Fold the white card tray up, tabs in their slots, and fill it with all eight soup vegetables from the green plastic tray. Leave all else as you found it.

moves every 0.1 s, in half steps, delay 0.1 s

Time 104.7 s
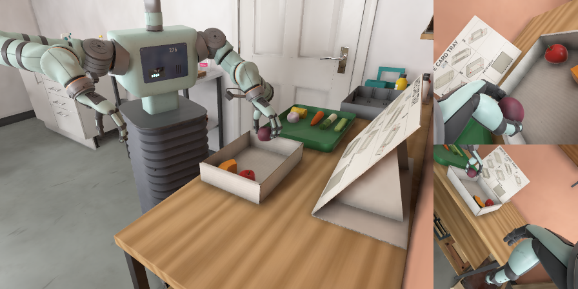C528 R430573404500600500589500454065t513500605i518577606m504578605e341518439 L535599445500600500428500569044t513490605i517434605m503432605e544587525

L505550509
L501542506
L500528504
L500518502t500491499i500505499m501504499
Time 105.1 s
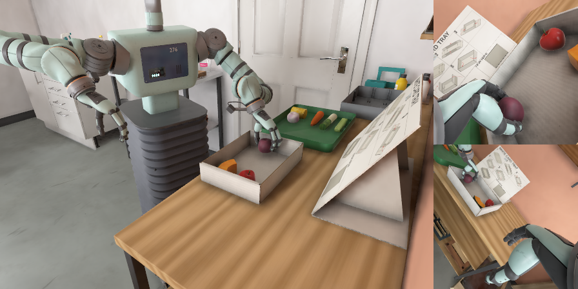C528 R430573404500600500589500454065t513500605i518577606m504578605e341518439 L536609446500600500428500569044t513490605i517434605m503432605e544589529

Lt500497500i500502500m500501500
Lt500501500i500499500m500499500
L500496504t500501500i500498500m500499500
Lt500502500i500498500m500498500
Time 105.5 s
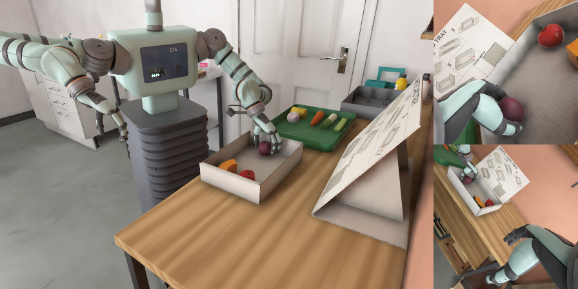C528 R430573404500600500589500454065t513500605i518577606m504578605e341518439 L536610446500600500428500569047t513492605i518433605m503431605e544590530

Lt500502500i500498500m500497500
Lt500504500i500494500m500495500
Lt500503500
hold
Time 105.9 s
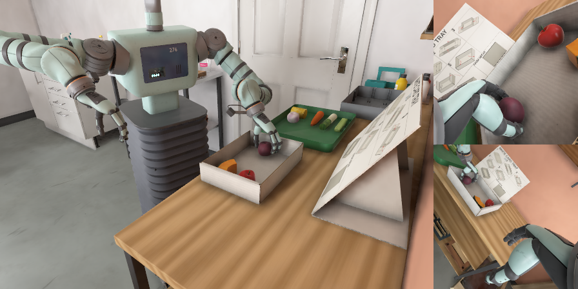C528 R430573404500600500589500454065t513500605i518577606m504578605e341518439 L536610446500600500428500569055t513495605i518428605m503427605e544590530

hold
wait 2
L500476502
L500452502
L502432502e505482474
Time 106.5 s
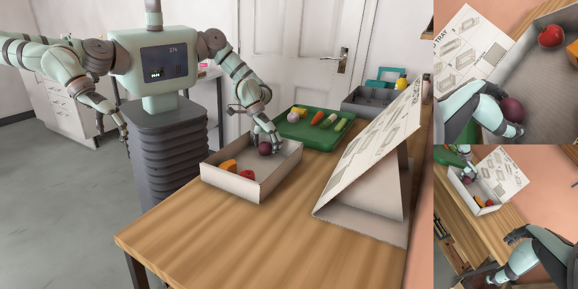C528 R430573404500600500589500454065t513500605i518577606m504578605e341518439 L536607446500600500428500569057t513496605i518426605m503426605e544589528

L503422508500502500500t500502500i500497500m501497500e511476475
L520426535500514500500t500503500i500496500m501496500
L537438565500524500500
L548454584500530500500
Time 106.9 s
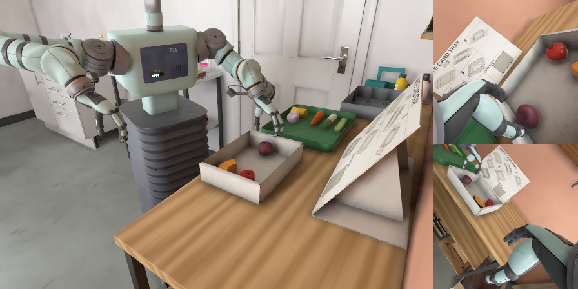C528 R430574403500600500589500454065t513500605i518577606m504578605e341518439 L539592451500600499433500574062t513498605i518423605m504423605e550584531

L554468591502532500500e536490599
L555478593502532500500e522498603
L555484593500532500500e509500608
L553488593500532500500e500502605
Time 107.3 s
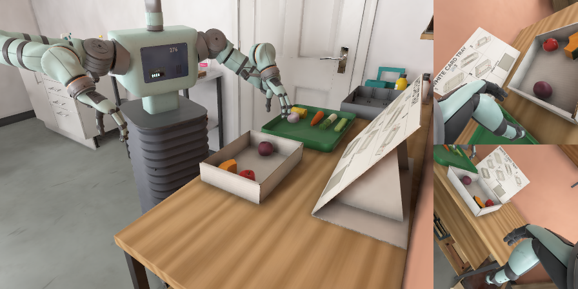C528 R430573404500600500589500454065t513500605i518577606m504578605e341519439 L550586471500600499453500588063t513499605i518423605m504422605e555583554

L553490593502532498500e490502598
L555494593502532498500e483504589
L555496593502530500500e479504578
L555500593502530500500e476504570
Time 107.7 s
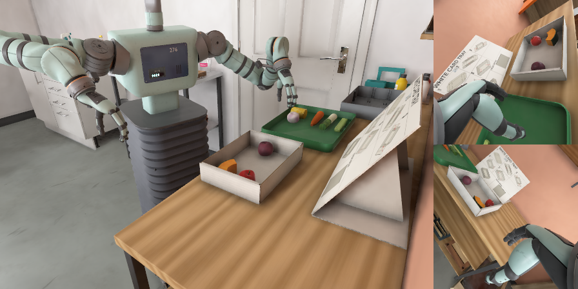C528 R430573404500600500589500454065t513500605i518577606m504578605e341519439 L562584491500600499476501597063t513499605i518423605m504422605e551584574

L555500593500532500500e477500560
L555506593500532500500e480500552
L550510587502528500500e483496542
L532506554502518498500e491494523
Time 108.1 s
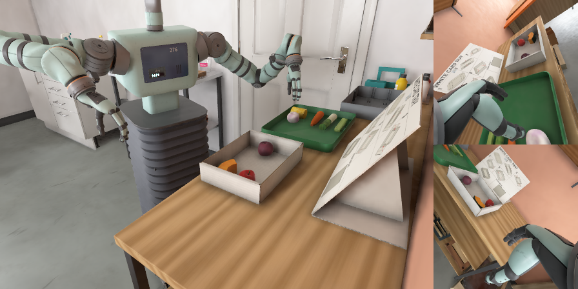C528 R430573404500600500589500454065t513500605i518577606m504578605e341519439 L573585511499600499499501600063t513499605i518423605m504422605e546584585

Le499496508
L500500504
hold
L500498502500502500500t500502500i500498500m500498500
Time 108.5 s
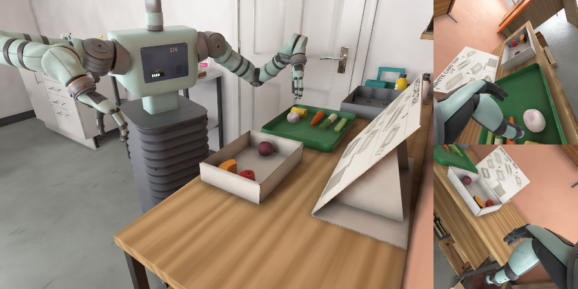C528 R430573404500600500589500454065t513500605i518577606m504578605e341519439 L576586515500600500505500600063t513499605i518423605m504422605e546584586

L502510504500514500500
L503524506500526500500t500502500
L503528504500532500500
L503530504500532500500e500510484
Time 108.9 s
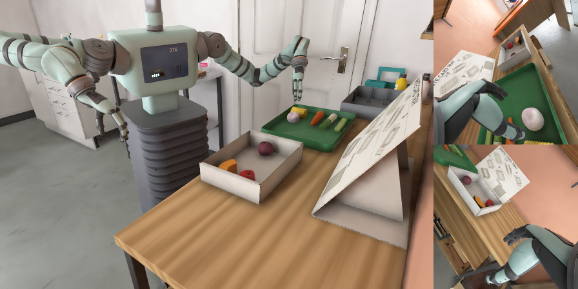C528 R430573404500600500589500454065t513500605i518577606m504578605e341519439 L577589516500600500518500598067t513501605i518421605m504420605e546585585

L502534504500520500500e492518485
L500540502e481526488
L498556502e470538484
L498568502e462546479
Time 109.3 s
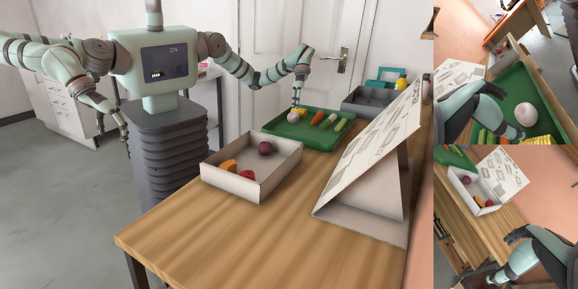C528 R430573404500600500589500454065t513500605i518577606m504578605e341519439 L577598516500600499530501595068t513501605i518421605m504420605e542591582

L498558502e468536482
L500536502e479522487
L500520502
L500506502
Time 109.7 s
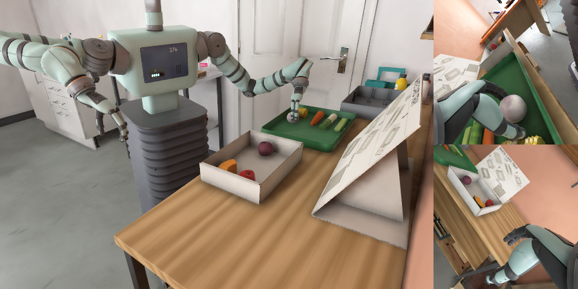C528 R430573404500600500589500454065t513500605i518577606m504578605e341519439 L577610516500600500530500595067t513500605i518421605m504420605e537597579

L500500502
hold
hold
Lt499499500i500504500m500503500
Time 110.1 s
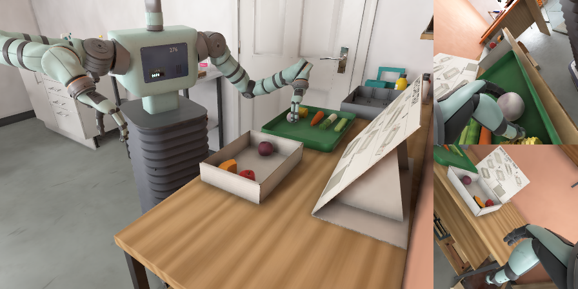C528 R430573404500600500589500454065t513500605i518577606m504578605e341519439 L577611516500600500530500595067t513500605i518421605m504420605e537597579

Lt500496500i500506500m500505500
Li500506500m500505500
Lt500496500i500506500m500505500
Lt500496500i500506500m500505500
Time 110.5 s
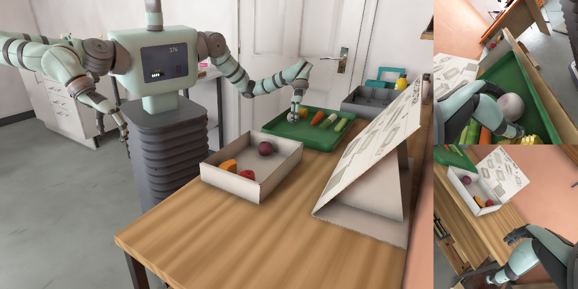C528 R430573404500600500589500454065t513500605i518577606m504578605e341519439 L577611516500600500530500595058t513497605i518427605m504425605e537597579

Li500506500m500505500
Lt500496500i500505500m500505500
Lt500496500i500505500m500505500
Lt500496500i500505500m500505500
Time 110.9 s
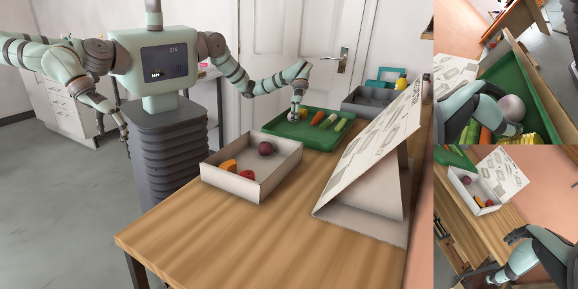C528 R430573404500600500589500454065t513500605i518577606m504578605e341519439 L577611516500600500530500595048t513493605i518433605m504431605e537597579

Lt500501500i500500501m500505500
Li500499500m500505500
Lm500505500
Lm499505500
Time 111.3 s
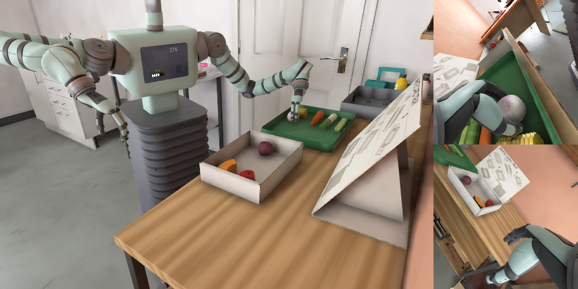C528 R430573404500600500589500454065t513500605i518577606m504578605e341519439 L577611516500600500530500595045t513493605i518434606m504437605e537597579

Li500501500m499500500
Lt500494500i500504500m500500499
Lt500489499i500506499m500501499
L498494502t500488499i500507499m500503499
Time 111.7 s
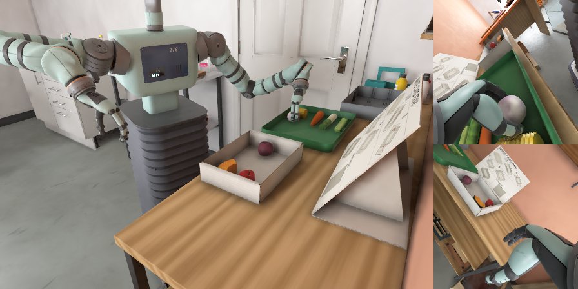C528 R430573404500600500589500454065t513500605i518577606m504578605e341519439 L577611516500600500530500595043t513492605i518435605m503438605e537597579

L498484502t500490499m500504499
L498468502t501489499i499509499m500506499
L500444502
L500430502e537462514
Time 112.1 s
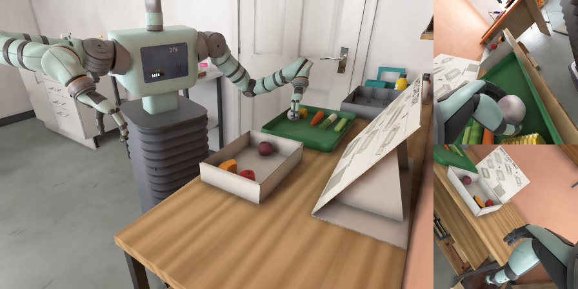C528 R430573404500600500589500454065t513500605i518577606m504578605e341519439 L577606516500600500530500595040t513491604i518436605m503439605e540593582

L498452502i500508499e524476505
L498482500
L500494500500500500500
hold
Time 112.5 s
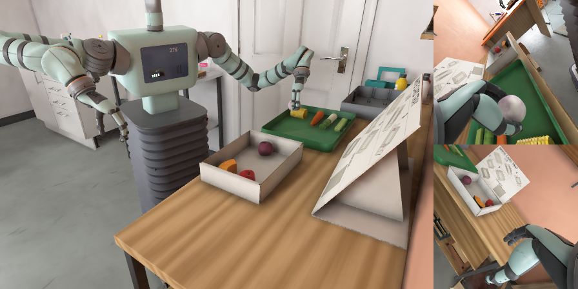C528 R430573404500600500589500454065t513500605i518577606m504578605e341519439 L577598516500600500530500595040t513491605i518436605m503439605e543589583

L494494497
L475476475500504500500
L454456448500508500500
L444458433500510500500e529486463
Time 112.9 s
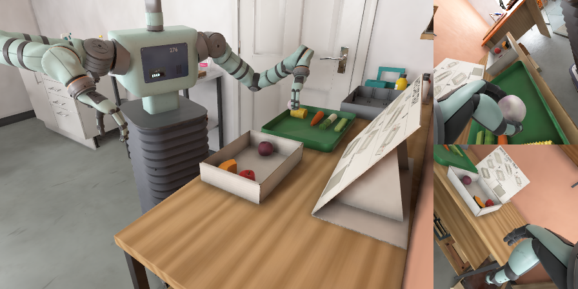C528 R430573404500600500589500454065t513500605i518577606m504578605e341519439 L574595512500600500532500595040t513491605i518436605m503439605e546587581

L438470426500510500500e522496450
L435478424498510502500e519500446
L435482424498510502500e515500439
L433486423498510500500e512502433
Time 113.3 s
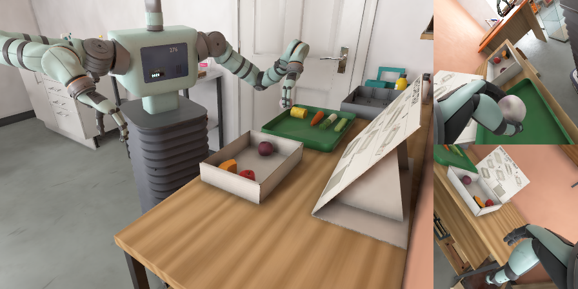C528 R430573404500600500589500454065t513500605i518577606m504578605e341519439 L561589495500600500539500592040t513491605i518436605m503439605e551586569

L433488423498508500500e509504429
L435492422498508502500e505506422
L435494422498510502500e498506417
L433496421498510500500e490506416
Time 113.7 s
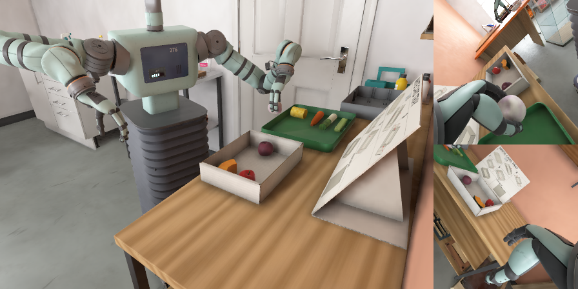C528 R430573404500600500589500454065t513500605i518577606m504578605e341519439 L547588478500600500545500589040t513491605i518436605m503439605e553587553

L433498423498510500500e484506415
L433502423498510502500e476508415
L435506422498510502500e468508416
L437512424498510500500e461510421
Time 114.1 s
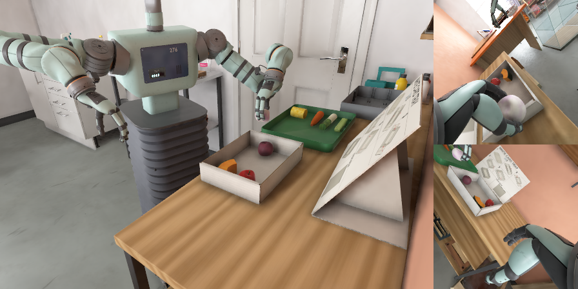C528 R430573404500600500589500454065t513500605i518577606m504578605e341518439 L532588460500600500552500586040t513491605i518436605m503439605e548588535

L440522432498508500500e454514430
L463534459e458522465
L485544488498502500500e466530498
L497552508e470534517
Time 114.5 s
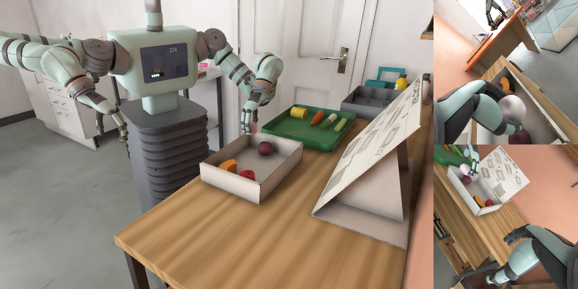C528 R430573403500600500589500454065t513500605i518577606m504578605e341518439 L522595448500600500556500583040t513491605i518436605m503439605e540592527

L501554512e471534523
L501548510e474528519
L499542506e476522513
L500530504e483514508
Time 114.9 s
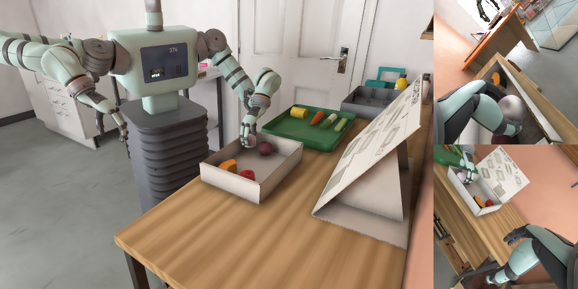C528 R430573404500600500589500454065t513500605i518577606m504578605e341518439 L522607450500600500556500583040t513491605i518436605m503439605e534598532

L500518502t500491499i500506499m501503499
L500506502t500497500i500502500m500501500
L500500504t500501500i500499500m500499500
Lt500501500i500498500m500499500
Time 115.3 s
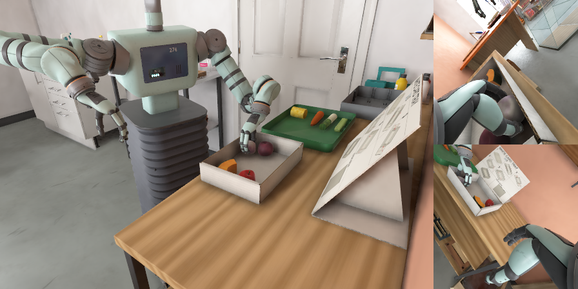C528 R430573404500600500589500454065t513500605i518577606m504578605e341518439 L522611450500600500556500583042t513492604i518436606m503439605e533600532

Lt500501500i500498500m500498500
Lt500502500i500498500m500497500
Lt500505500i500494500m500494500
Lt500503500m500492500
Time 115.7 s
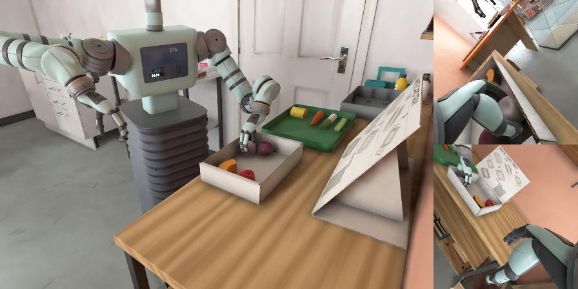C528 R430573404500600500589500454065t513500605i518577606m504578605e341518439 L522611450500600500556500583046t513494604i518433606m503436605e533600532

Lt499500500
Lt500497500
hold
hold
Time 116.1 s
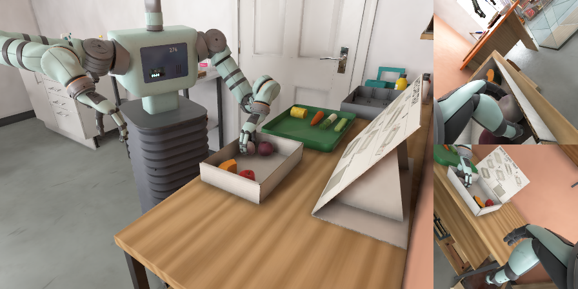C528 R430573404500600500589500454065t513500605i518577606m504578605e341518439 L522611450500600500556500583052t513494605i518428606m503429605e533600532

hold
L500476502
L500452502
L500432502
L505420509t500502500i500497500m500496500e539462478
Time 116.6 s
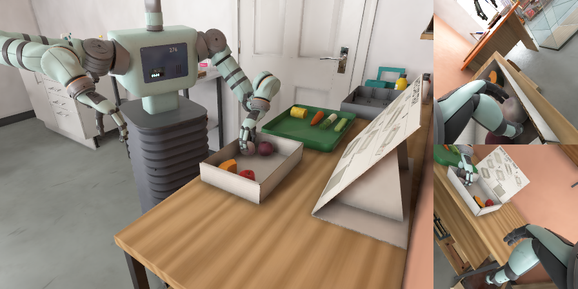C528 R430573404500600500589500454065t513500605i518577606m504578605e341518439 L522604450500600500556500583052t513494605i518428606m503429605e538595530

L526428533500502500500t500503500i500496500m500495500e546464505
L549446560500506502500t500503500e552468538
L561462578500506502500e549474560
L564474584502506500500e540478571
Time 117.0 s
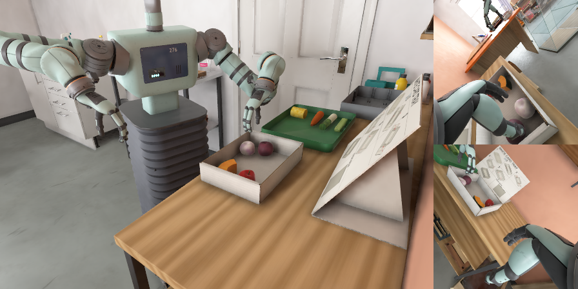C528 R430573404500600500589500454065t513500605i518577606m504578605e341518439 L529590458500600499558501581059t513496605i518425606m503424605e548589537

L566480585502506500500e533480575
L568486585502506500500e527480578
L566490585502506500500e523480577
L566490585500506500500e517478577
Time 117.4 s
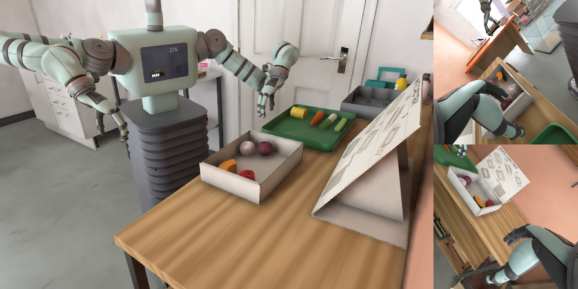C528 R430573404500600500589500454065t513500605i518577606m504578605e341518439 L544587477500600500561500579059t513496605i518425606m503424605e554584554

L566492585500508500500e511478574
L566492585502506500500e506476567
L568494585502506500500e504476565
L566496585502506500500e503476563
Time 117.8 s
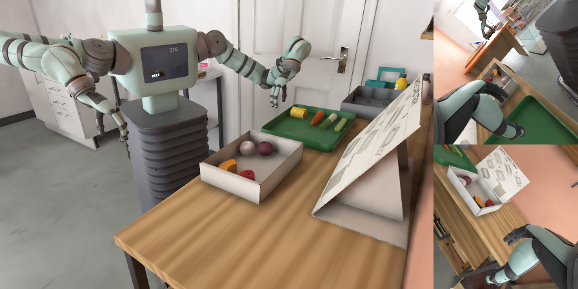C528 R430573404500600500589500454065t513500605i518577606m504578605e341518439 L558585495500600499565501576059t513496605i518425606m503424605e555580570

L566498585502506498500e499474558
L568498585500506498500e498472552
L568500585500506500500e498472548
L566504587502506500500e500464548
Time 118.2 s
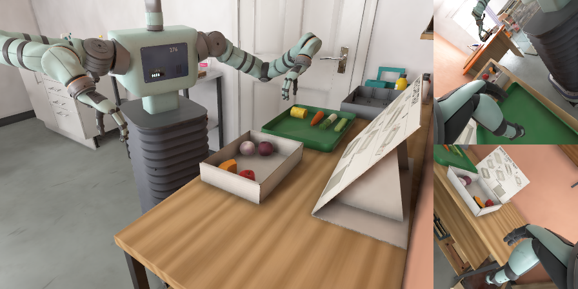C528 R430573404500600500589500454065t513500605i518577606m504578605e341519439 L573585513500600499568501573059t513496605i518425606m503424605e555574582

L566506587502506498500e502454549
L561508580502506498500e503450543
L536504549e503464525
L512500518
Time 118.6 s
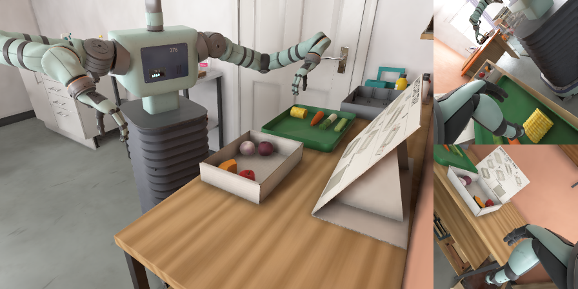C528 R430573404500600500589500454065t513500605i518577606m504578605e341519439 L586586530499600500572501570059t513496605i518425606m503424605e555565590

hold
hold
hold
hold
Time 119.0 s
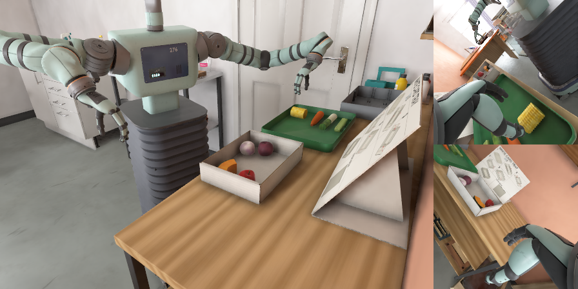C528 R430573404500600500589500454065t513500605i518577606m504578605e341519439 L587587531500600500572500570059t513496605i518425606m503424605e555565591

L498498502
L496498502
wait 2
L495542495500492500500
L491586491500484500500
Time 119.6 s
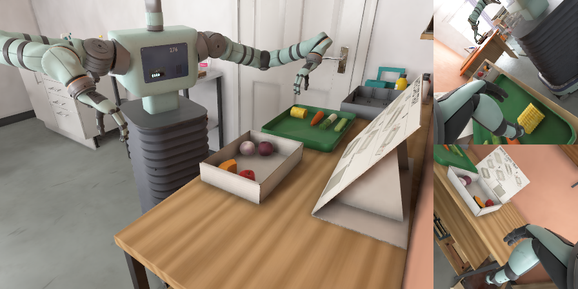C528 R430573404500600500589500454065t513500605i518577606m504578605e341519439 L587588530500600500571500570059t513496605i518425606m503424605e554568590

L493594493500488500500e464582480
L496582498
L496558500
L498534502
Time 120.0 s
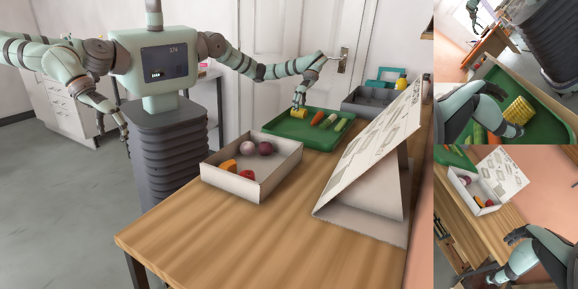C528 R430573404500600500589500454065t513500605i518577606m504578605e341519439 L586608529499600500566500575059t513496605i518425606m503424605e548582586

L498516502
L498506502
hold
hold
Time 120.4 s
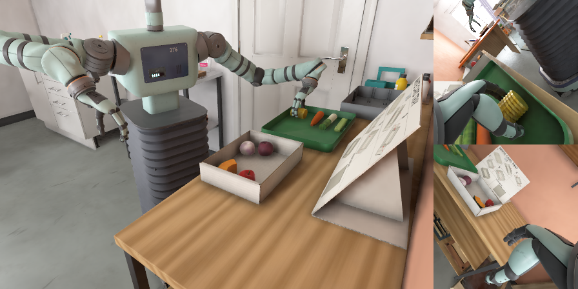C528 R430573404500600500589500454065t513500605i518577606m504578605e341519439 L586612529500600500566500575059t513496605i518425606m503424605e547584586

Lt500497500i500502500m500503500
Lt500495500i500504500m500505500
Lt500495500
Lt500495500i500504500m500505500
Lt500496500i500504500m500505500
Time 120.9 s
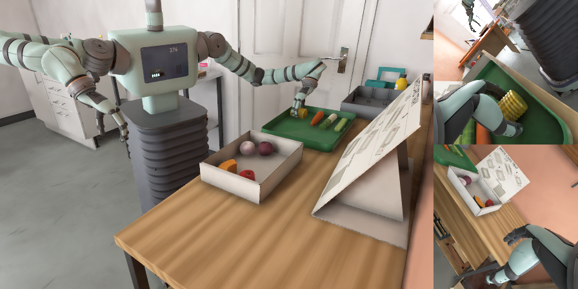C528 R430573404500600500589500454065t513500605i518577606m504578605e341519439 L586612529500600500566500575051t513492605i518428606m503429605e547584586

Lt500496500i500504500m500505500
Lt500496500i500505500m500505500
Lt500496500i500505500m500505500
Lt500496500i500505500m500501500
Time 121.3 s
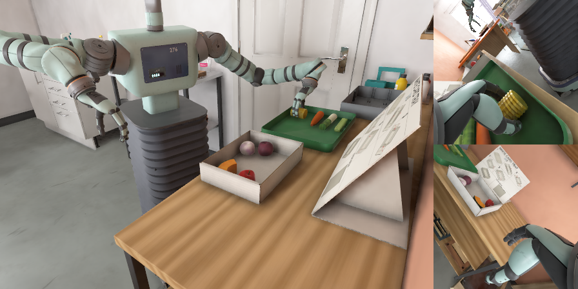C528 R430573404500600500589500454065t513500605i518577606m504578605e341519439 L586612529500600500566500575041t513487605i518434606m503434605e547584586

Lt499500500i500506500m500499500
Lt500499500i500501500m500501500
Lt500494499i500503499m500503499
Lt501489499i500505499m500505499
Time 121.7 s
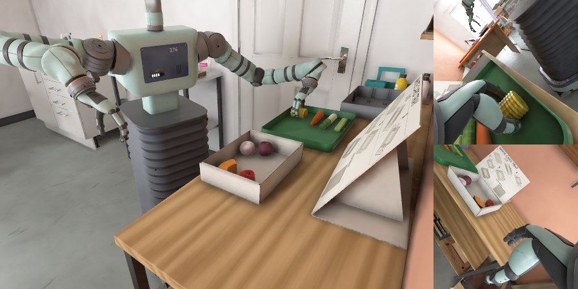C528 R430573404500600500589500454065t513500605i518577606m504578605e341519439 L586612529500600500566500575039t512487605i518436606m503435606e547584586

Lt501488498i499507499
L498494500i499507499m500505499
L498482500t501489498i499508499
L498468502
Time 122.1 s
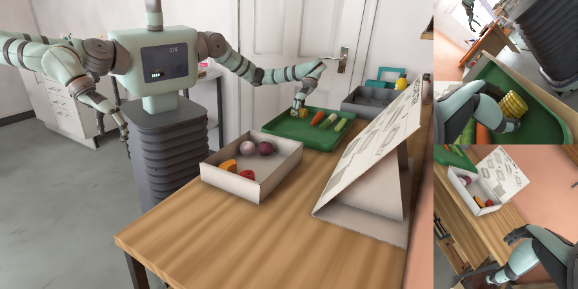C528 R430573404500600500589500454065t513500605i518577606m504578605e341519439 L586611529500600500566500575036t513485604i517436605m503436605e547583586

L498444502
L498430502e521462513
L498452502
L498480500
